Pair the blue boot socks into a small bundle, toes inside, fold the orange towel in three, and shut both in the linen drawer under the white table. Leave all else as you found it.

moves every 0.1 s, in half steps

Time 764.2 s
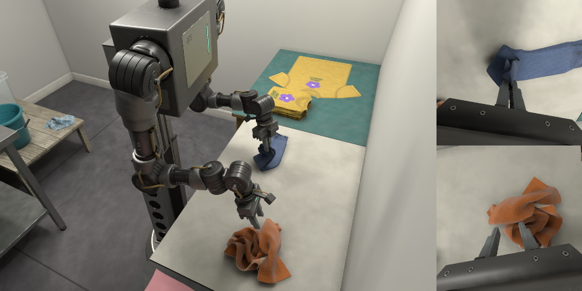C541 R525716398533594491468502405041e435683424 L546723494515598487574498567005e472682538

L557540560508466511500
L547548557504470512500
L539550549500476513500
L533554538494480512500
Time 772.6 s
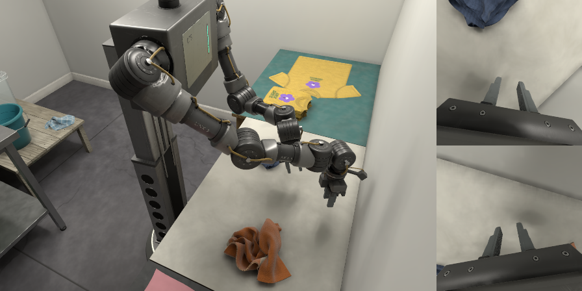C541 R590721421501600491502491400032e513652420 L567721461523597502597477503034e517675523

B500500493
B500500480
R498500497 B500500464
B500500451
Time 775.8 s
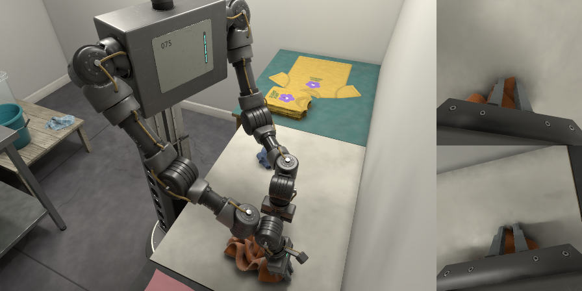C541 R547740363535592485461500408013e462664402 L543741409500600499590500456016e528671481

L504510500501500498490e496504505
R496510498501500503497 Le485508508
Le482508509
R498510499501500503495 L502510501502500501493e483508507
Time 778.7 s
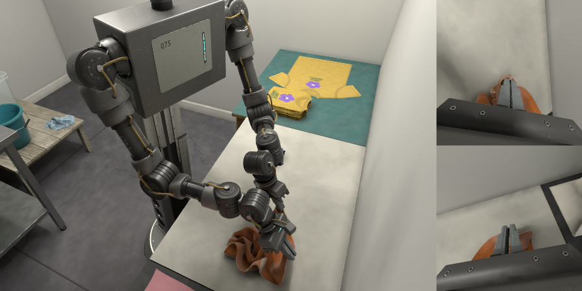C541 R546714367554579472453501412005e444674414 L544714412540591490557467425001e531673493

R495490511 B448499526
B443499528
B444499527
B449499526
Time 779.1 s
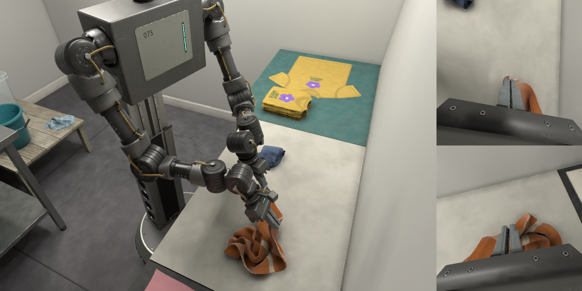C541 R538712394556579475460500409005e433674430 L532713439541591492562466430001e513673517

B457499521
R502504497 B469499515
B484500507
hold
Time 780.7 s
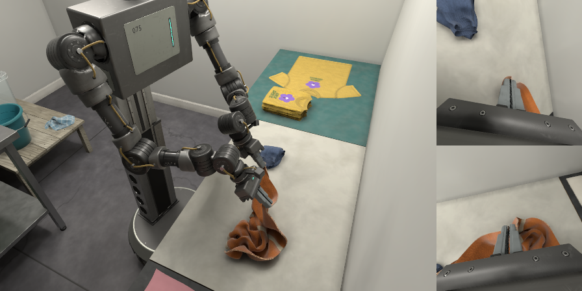C541 R534698403564572473461501408005e425674438 L534699448554583487547457423001e510668528

R508420474493506485500 L553420476503526475500
R507420473493506485500 L552420477502528472500
R505420475494506484500 L548420477502528472500
R505420475494506484500 L548418480501526474500
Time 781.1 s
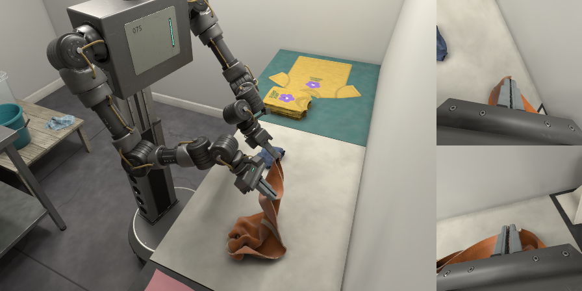C541 R535682397570564467457502410005e426673434 L545682443565572476522452415001e521661527

R507418476494506484500 L546416479501526474500
R507412476494506484500 L548412477501526474500
R505410475495508487500 L549408478503526475500
R505404475495508487500 L549404478501524477500
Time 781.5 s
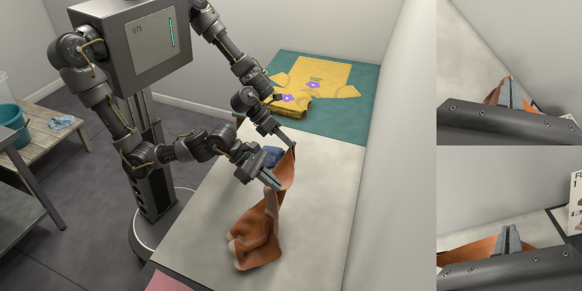C541 R536664392575554461453503412005e428670429 L555664439572560464497451413001e531653526

R506402477495506487500 L546400479501524477500
R506402477495506487500 L545398480501524477500
R506400477495506487500 L542398481501524477500
R506398477496506485500 L542396481500524478500
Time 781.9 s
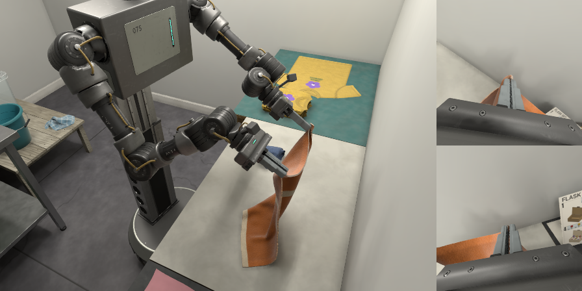C541 R538643387578545456449504414005e434665421 L564643434574548452474455415001e540642525

R505400479496506485500 L541398482500524478500
R505396479495506487500 L541396482500524476500
R504400481495506487500 L536400483501522477500
R503408485495506487500 L528406488501520481500
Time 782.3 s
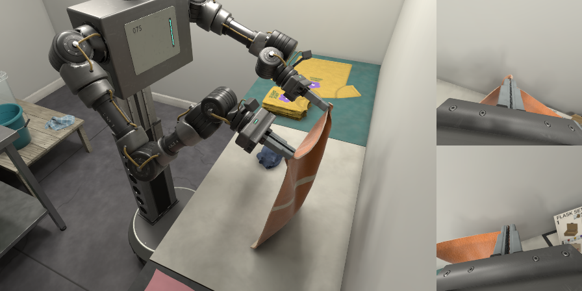C541 R539622383580536452446507416005e440656414 L573622430572536441453462420001e551625528

R501420491495504489500 L517418492501518484500
R500422493497504491500 L513422495500518483500
R500428493497504491500 L511428495501516484500
R501454496 L506454499500510490500
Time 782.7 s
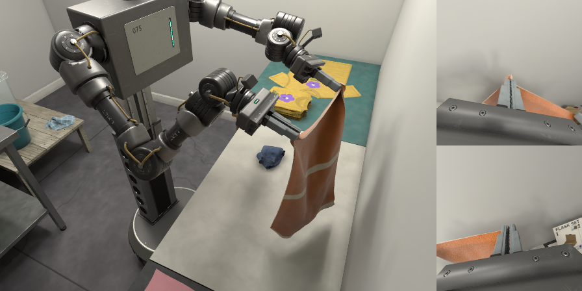C541 R539606381581529448444508418005e444648407 L576606429568529432440469427001e557613532

R500484500499502497500
L500498500
hold
hold
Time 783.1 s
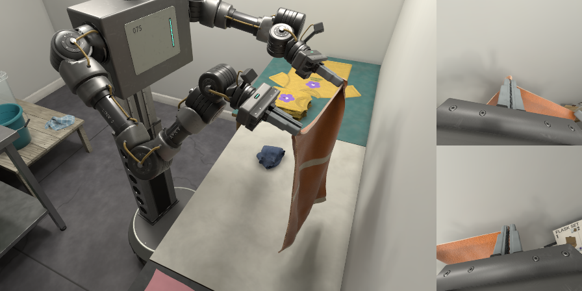C541 R539604381581527447444509418005e445646405 L577604429567527431438469428001e557611533

hold
hold
hold
hold
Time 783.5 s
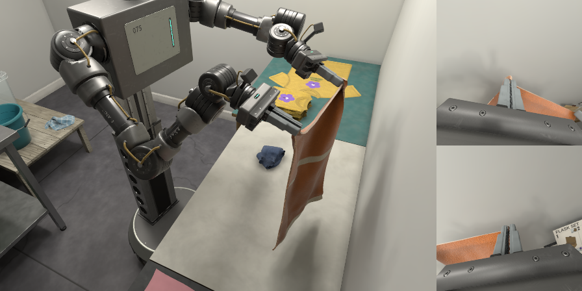C541 R539604381581527448444509418005e445646405 L577604429567527431438469428001e557611533

hold
hold
hold
hold
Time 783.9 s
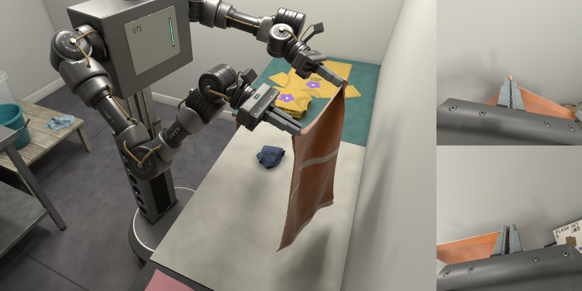C541 R539604381581528448444509418005e445646405 L577604429567527431438469428001e557611533

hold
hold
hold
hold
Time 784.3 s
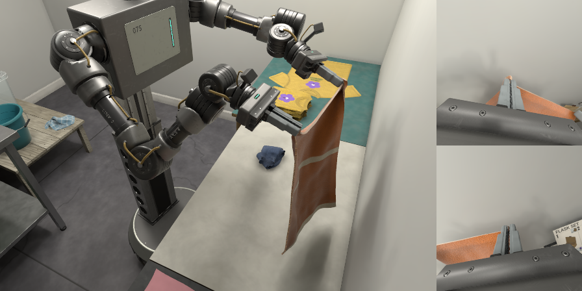C541 R539604381581528448444509418005e445646405 L577604429567527431438469428001e557611533

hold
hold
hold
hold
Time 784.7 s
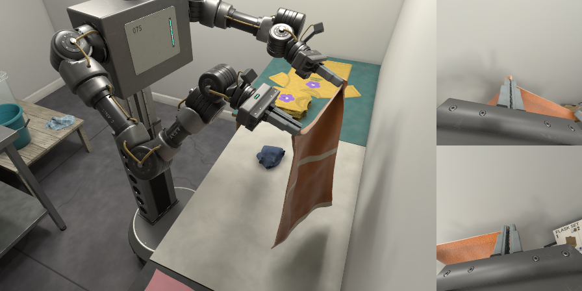C541 R539604381581528448444509418005e445646405 L577604429567527431438469428001e557611533

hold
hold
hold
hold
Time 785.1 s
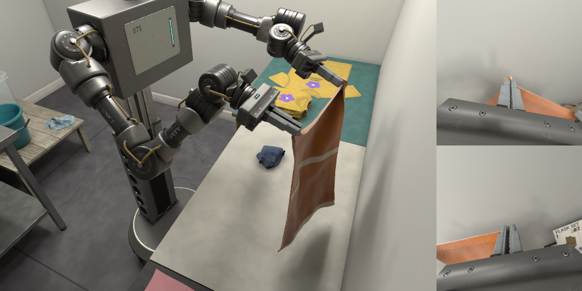C541 R539604381581528448444509418005e445646405 L577604429567527431438469428001e557611533

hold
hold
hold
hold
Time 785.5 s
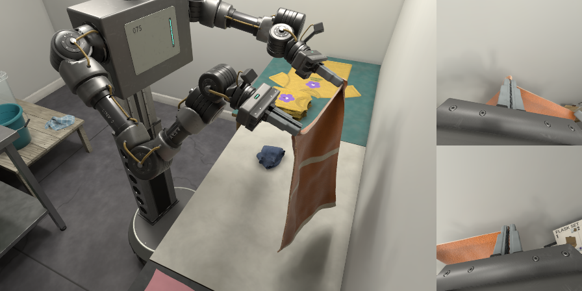C541 R539604381581528448444509418005e445646405 L577604429567527431438469428001e557611533

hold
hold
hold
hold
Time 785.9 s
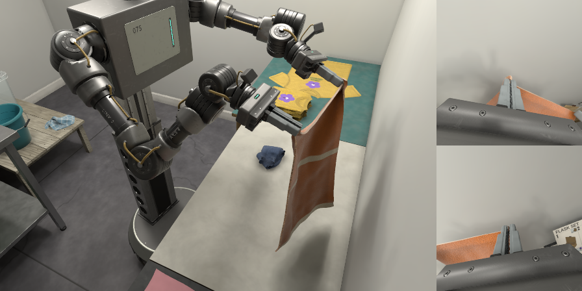C541 R539604381581528448444509418005e445646405 L577604429567527431438469428001e557611533

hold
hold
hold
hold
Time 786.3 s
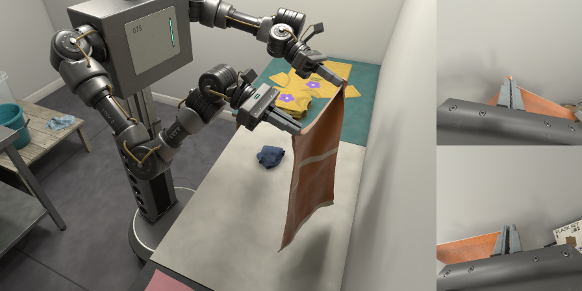C541 R539604381581528448444509418005e445646405 L577604429567527431438469428001e557611533

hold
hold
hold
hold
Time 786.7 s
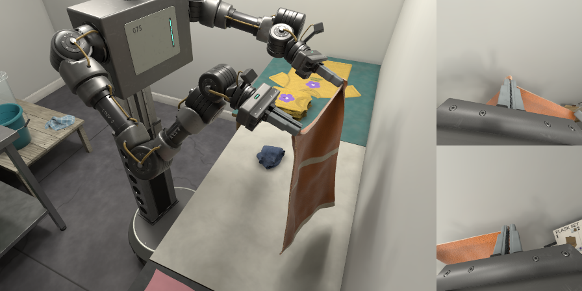C541 R539604381581528448444509418005e445646405 L577604429567527431438469428001e557611533

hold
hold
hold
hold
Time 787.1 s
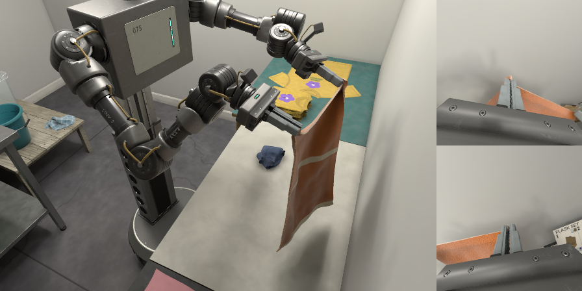C541 R539604381581528448444509418005e445646405 L577604429567527431438469428001e557611533

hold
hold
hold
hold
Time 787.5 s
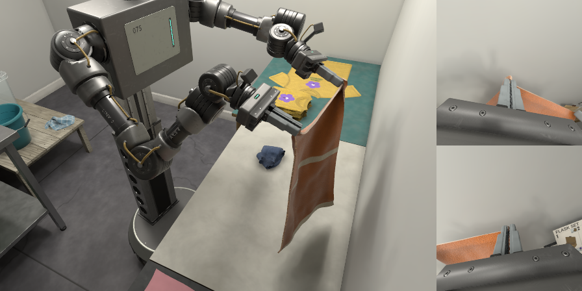C541 R539604381581528448444509418005e445646405 L577604429567527431438469428001e557611533

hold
R485542511505500506500 L485542511505502506500
R469586524509498511500 L469584524509502511500
R453602536513498514500 L452602535511502515500
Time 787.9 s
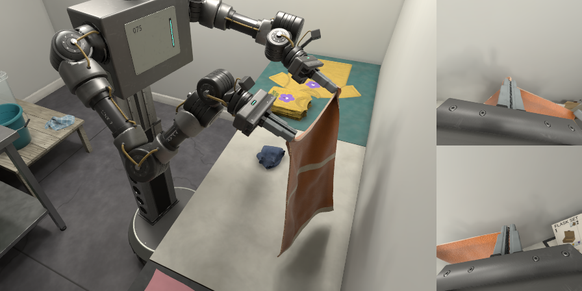C541 R536613383580532449444509418005e440650406 L574612431565532431439469427001e556617533

R444588542514498512500 L444590542511502515500e483544493
R443572541514498512500 L443572541510504514500e501492496
R448558540512498511500 L449554535509502511500e529420500
R451552539510498510500 L453552536509502511500e535376502
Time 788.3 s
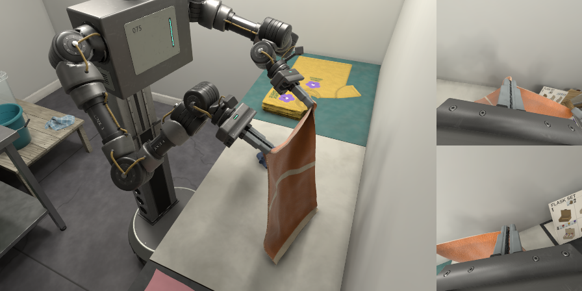C541 R525628392577543454444512418005e429656403 L562628439560542432440468427001e556616534

R446558543509498511500 L449560545510502514500e529360496
R437564549511498512500 L439568553511502515500e513368477
R429570553513496514500e437516489 L433572558513502516500e495384458
R427572557515496513500e436522502 L429572558513502516500e482404441
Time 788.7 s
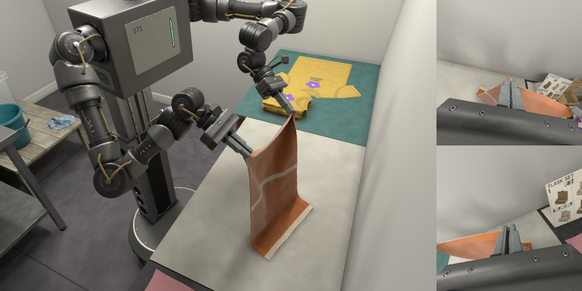C541 R513641401574552458445513418005e417658397 L550641449554552434442467426001e560591530

R429576558514498515500e440524502 L429576558513502516500e471426429
R432574553513498516500e443516502 L433574556515502517500e462436418
R435576552515498517500e452522513 L435576552517500517500e456448419
R438574552517498521500e458526522 L436576551521500519500e454458422
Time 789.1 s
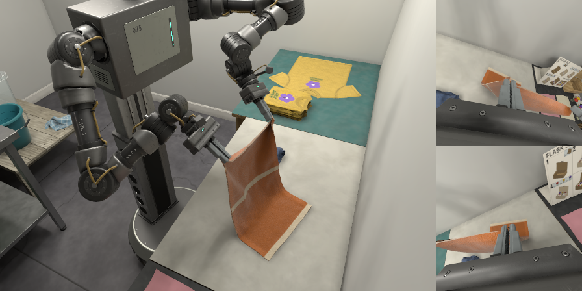C541 R498657413569564466445515418005e405662398 L536657461547564439444467424001e553578515

R437572549516498523500e463526526 L437574549521502519500e456474433
R437572549516498523500 L437572549521502519500e468502448
R437574549514500522500 L438572552521502519500e484536470
R440574548514498522500 L439574550521502519500e494554484
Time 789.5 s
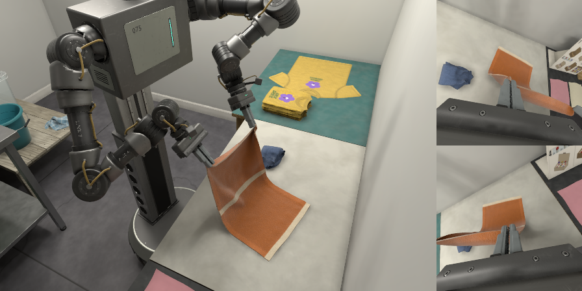C541 R485673423558578474443515419005e396667403 L523672471536578449448471420001e546578503

R442574550516498523500 L439574550518502520500
R439574550516498523500 L437574549518502520500
R437572549516498523500 L437572549519502518500
R438568547514498522500 L438568547519502518500e506582516
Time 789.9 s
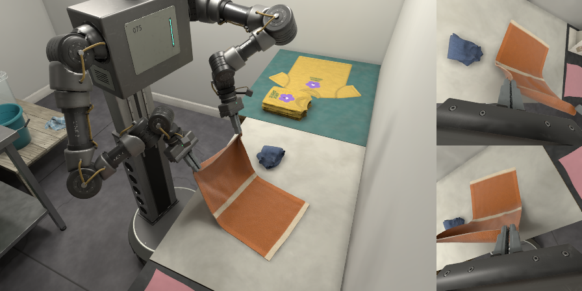C541 R472688433544588484442515420005e386672411 L510688481524588459451475417001e545593502

R461544532510500514500 L458544532513500514500e508558520
R485516511
R499502502 L500502500
hold
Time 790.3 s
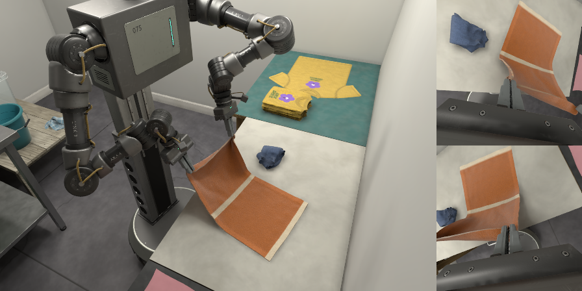C541 R467694437539591488441515420005e383673414 L505694485519591464452477415001e546600504

hold
hold
hold
hold
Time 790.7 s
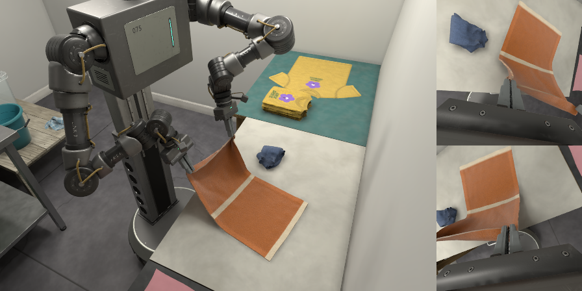C541 R467694437539591488441515420005e383673414 L505694485519591464452477415001e546600505

hold
hold
hold
hold
hold
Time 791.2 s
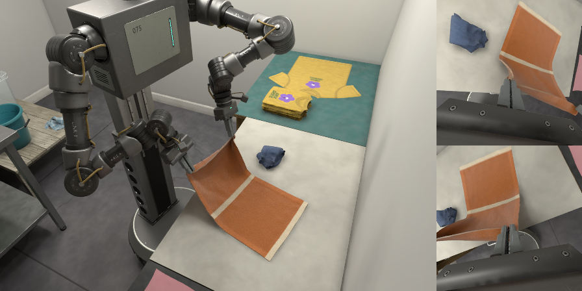C541 R467694437539591488441515420005e383673414 L505694485519591464452477415001e546600505

Re491512528
Re483522554
Re482524565
Re485522567
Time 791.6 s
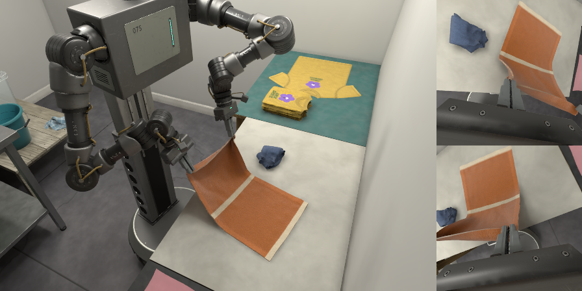C541 R467694437539591488441515420005e380677423 L505694485519591464452477415001e546600505

R500500500e488520570
R507518493501500503500e496518565 L508518496504500501500
R520554478502500508500e510514560 L522556486508500503500
R533582467504500512500e528514558 L536584476513500506500
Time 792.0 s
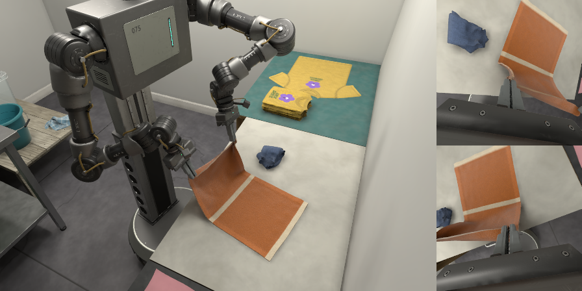C541 R469701434535593490441514420005e379681437 L507701483518593468452480414001e549604510

R543590462504502515500e545512558 L549592471513500509500
R549584456504502515500e564510551 L554584464512500508500
R555576448503500514500e580504538 L558576458512500508500
R557568445503500514500 L560568452513500506500
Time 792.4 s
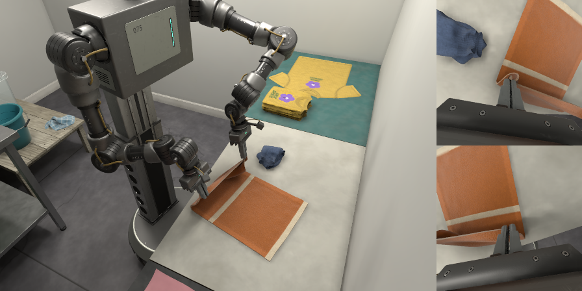C541 R480718425525597493440510421005e392683449 L519718475513597477454486413001e552615522

R562566441503500514500 L564566449513500506500
R563564444502500511500 L563564451511500505500
R560562452502500511500 L559562456509500504500e474526467
R555558455502500508500 L556558461508500503500e471526465
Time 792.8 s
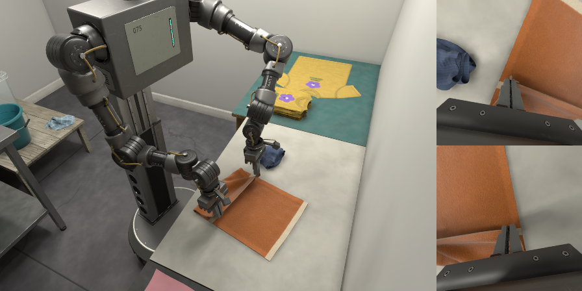C541 R491730416517598496439507421005e411680450 L530730467509598485454491412001e548620517

R551556455500500507500 L551556462507500505500e464532463
R541546462499500504525 L540548470506500502528
R526524477 L525526481
R517490483 L520492489
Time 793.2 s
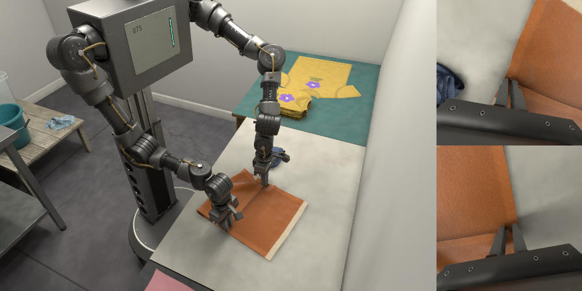C541 R499740409513599497439505421022e424676447 L539739460507599489454493412014e542626511

R521448473497500498500 L530452489498500496500
R532436461493500493500 L542438481494504491510
R543456455489496485500 L552456468488510482500
R552480453483494479503 L557478459485514473500
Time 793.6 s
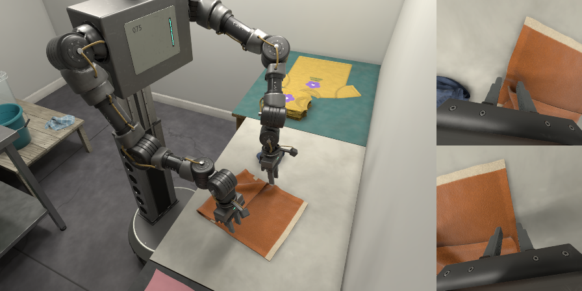C541 R506730401521597491441505419033e427674443 L548730455516597482449493414032e545619511

R557490452481494478500 L561490454483514469500
R561490450480494476500e517492485 L563490451482514470500e498514503
R563490451481494475500e517490483 L562492453482514470500e498524511
R561490450481494475500e519488484 L563492451483516469503e495528511
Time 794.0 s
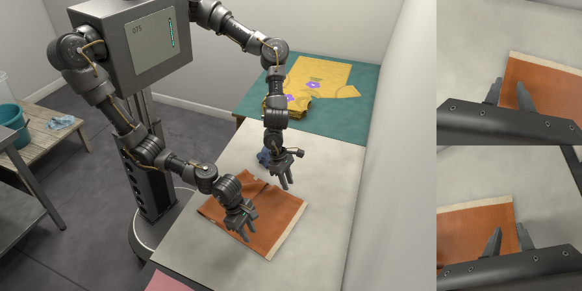C541 R519728390537590479445503416033e431672440 L561728445533589468439495421032e545621512

R561492450481494475500 L561492450483516469500e492530512
R561492450481494475503 L561492450480516469504e490530508
R561490450481492475500 L562492453480514469500e485534507
R550490459483494479500 L549490461484512474500e487532505
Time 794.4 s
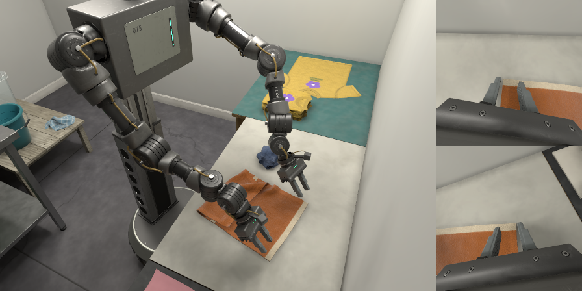C541 R532726380553579470450501413036e436668436 L574726435547575454430499428036e542628513

R525494478 L525496481
L507498493496502495500
hold
hold
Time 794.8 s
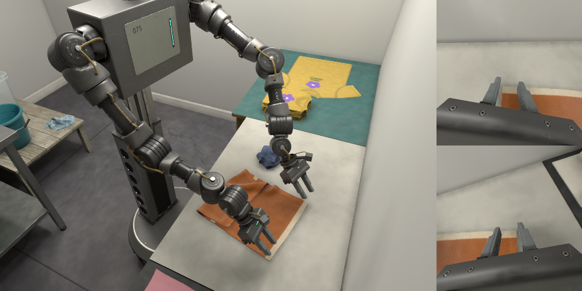C541 R534726379556577469450500413036e437667434 L576726433549572451429500430036e541630513

hold
hold
L464504528507500507500
R500500500 L428506555514498515500
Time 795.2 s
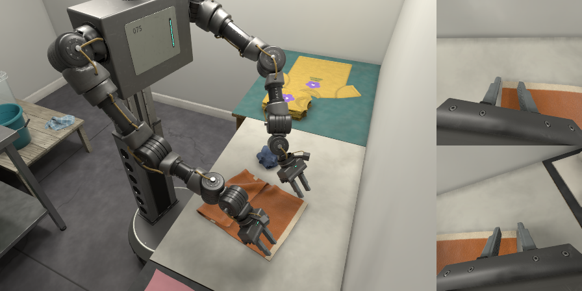C541 R534726378556577469450500413036e437667434 L571726437547575453429500430036e543629514

L412506568516496519500
L412506568516496519500
L412506568518496520500
L413508566518496520500
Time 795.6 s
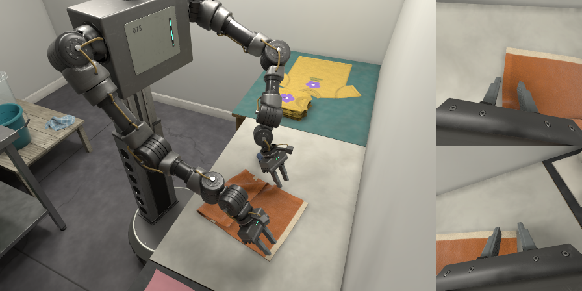C541 R534726379556577469450500413036e437667434 L553727451537586464431499428036e547627522

L410508567518496520500e505502513
L409508569518496520500e502504508
L411506570519496518500e498508506
L412510568519496518500e494514505
